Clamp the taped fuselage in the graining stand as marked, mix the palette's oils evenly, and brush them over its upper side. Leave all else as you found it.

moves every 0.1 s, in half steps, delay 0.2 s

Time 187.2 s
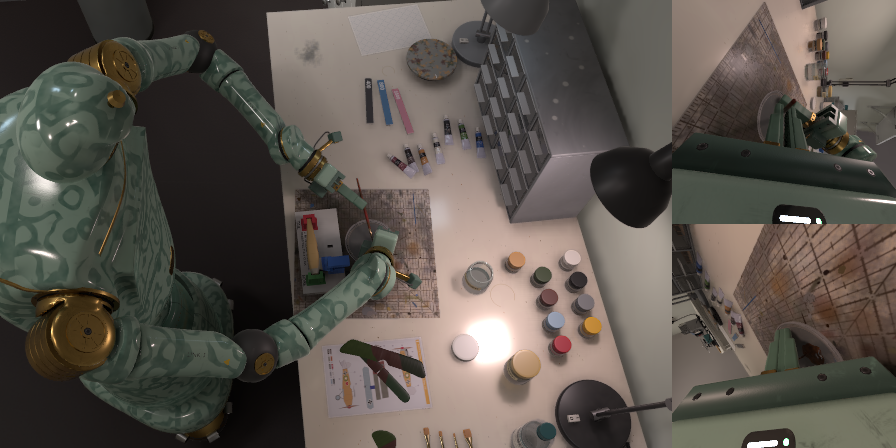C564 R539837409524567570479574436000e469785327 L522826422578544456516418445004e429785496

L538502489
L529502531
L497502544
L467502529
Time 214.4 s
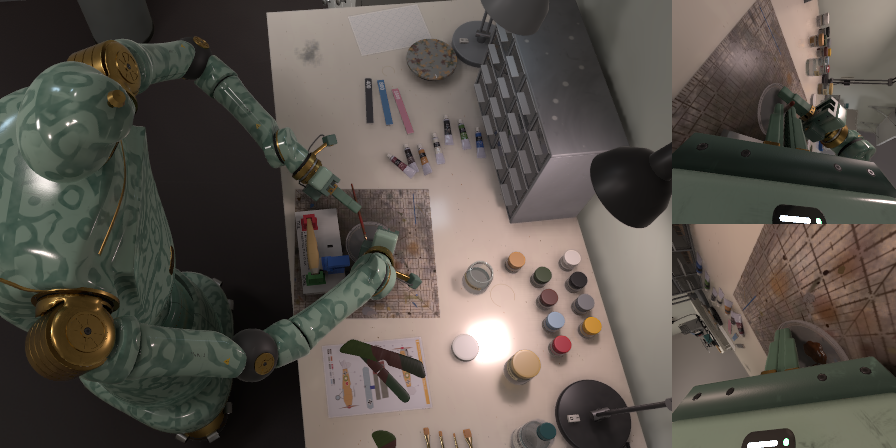C564 R539837409524567570479574436000e469785328 L518825420577546456518418446004e425788495

L564502500
L527500521e520480510
L475502533
L442502517
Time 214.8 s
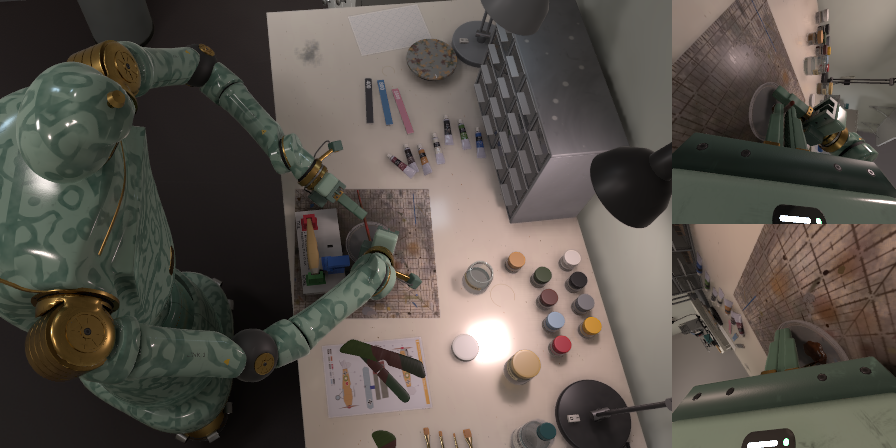C564 R539837409524567570479574436000e469785328 L525825416577546456518418446004e431789491

L444502493
L493500474
L543502471
L560502493
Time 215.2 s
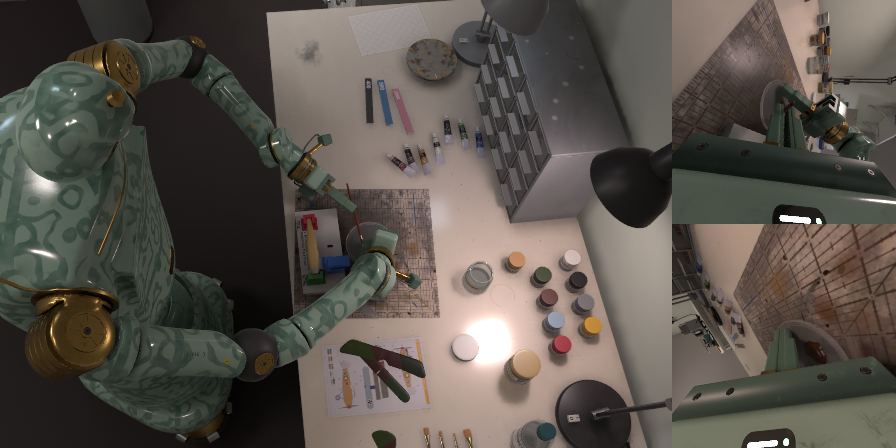C564 R539837409524567570479574436000e469785328 L516825420577546456518418446004e424788495

L542502519
L491502530
L447502523
L444500499e462504515
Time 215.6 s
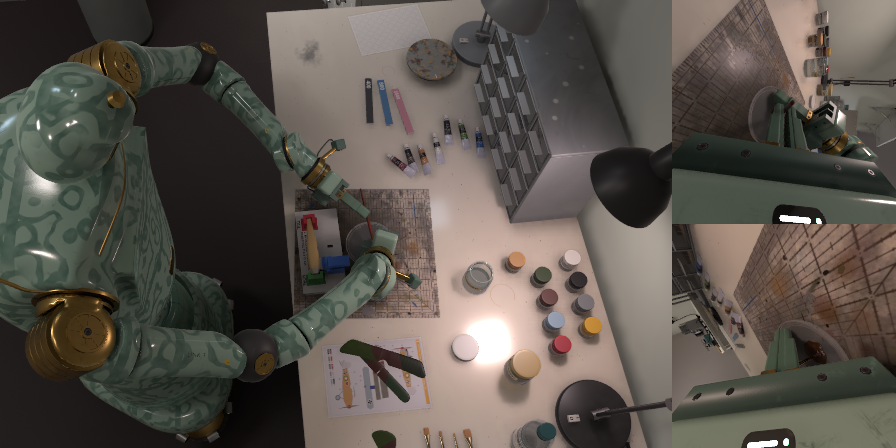C564 R539837409524567570479574437000e469785328 L525825418577546455518418446004e431788492

L475500475e494510494
L529502471e531508477
L564502482
L548502509
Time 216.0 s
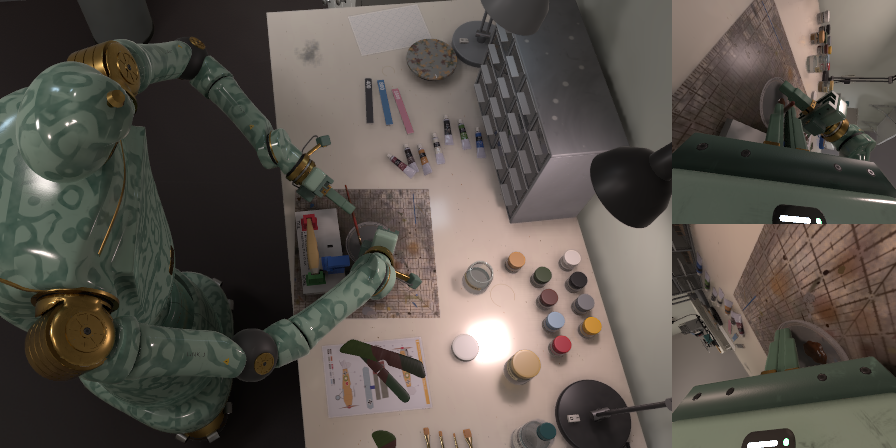C564 R539837409524567570479574436000e469785327 L516825418577546456518418446004e425789494

L507502528
L461502527
L436502506
L468502481
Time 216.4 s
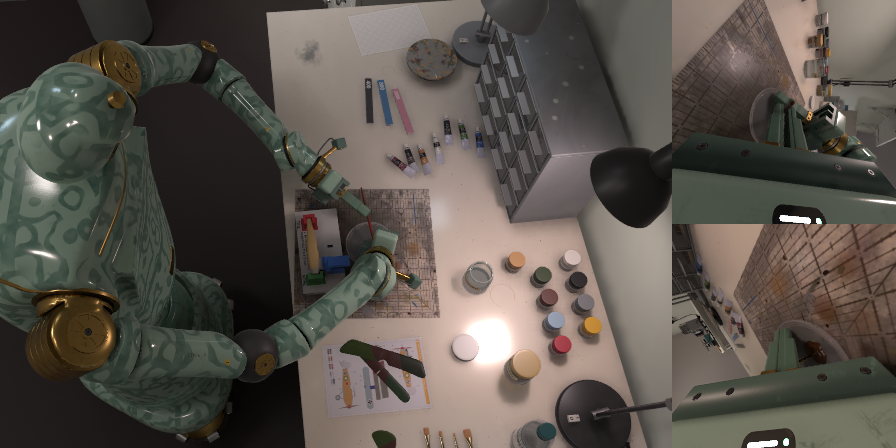C564 R539837409524567570479574437000e469785328 L524825419577546455518418446004e431788493

L515500468
L554500479
L562500502
L519502524e512482512
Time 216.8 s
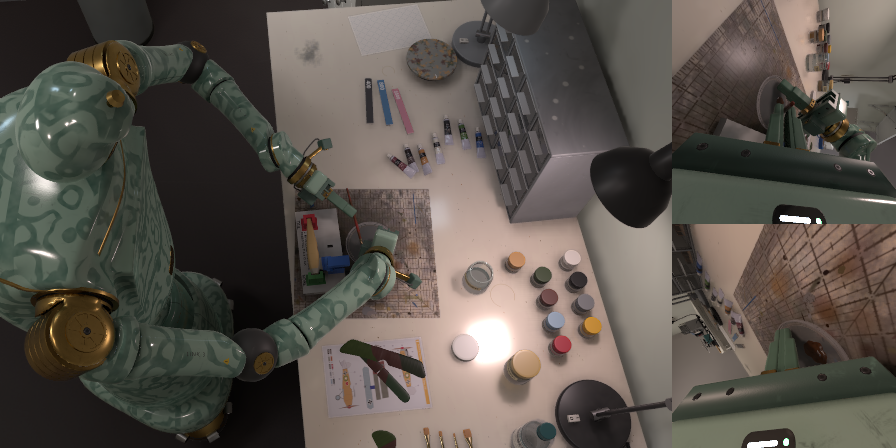C564 R539837409524567570479574436000e469785328 L518825416577546456518418446004e427790492

L467502531e471486531
L440502511e455500523
L450502485
L501500472
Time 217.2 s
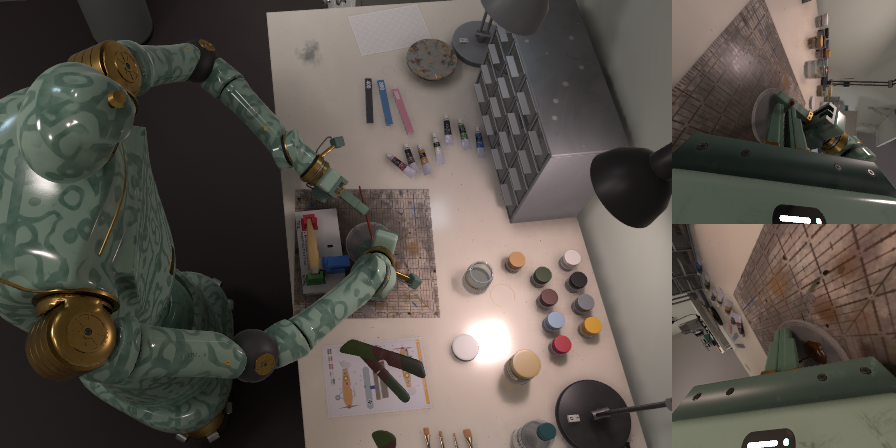C564 R539837409524567570479574437000e469785327 L522825420577546456518418446004e429788494

L549502475
L558502499
L535502523
L483502530
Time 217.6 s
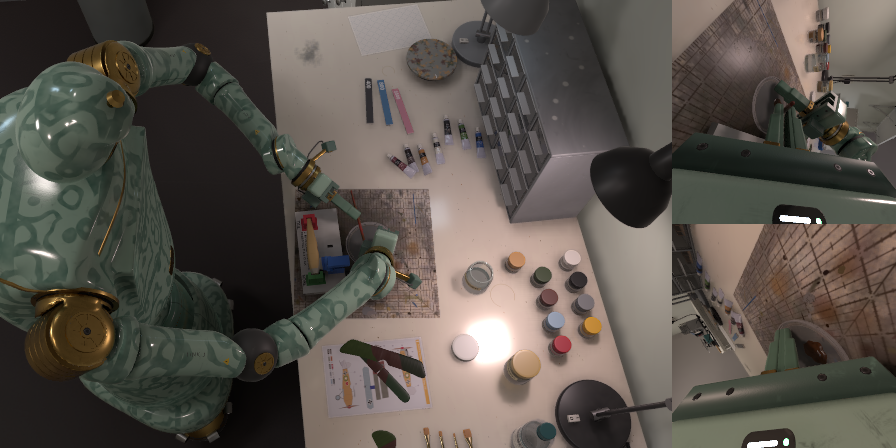C564 R539837409524567570479574437000e469785328 L523825415577546456518418446004e431789491

L441502521
L448502495
L483500472
L533502473e538502479
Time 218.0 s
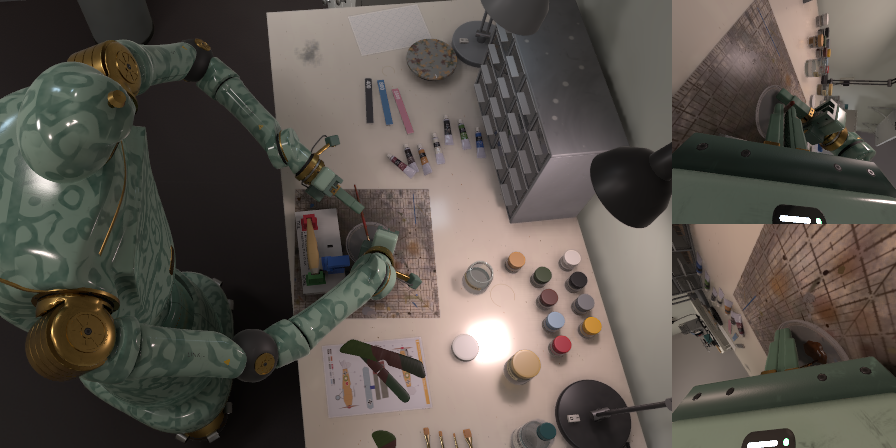C564 R539837409524567570479574436000e469785328 L519825420577546456518418446004e426789494

L564502490
L542502517
L497502532
L453502525
